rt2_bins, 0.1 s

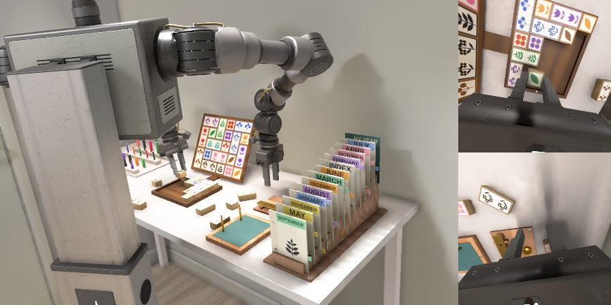R 431 -355 862, 0 0 -100, 91 -42 0, 44. L 499 15 873, -10 -17 -98, -87 50 0, 30. Base. Camera -890 -581 1452, 91 25 -33, 23 -97 -11

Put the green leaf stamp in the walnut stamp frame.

0 127 115 128 128 128 128 153 128 128 127 128 128 128 204 128 128 128
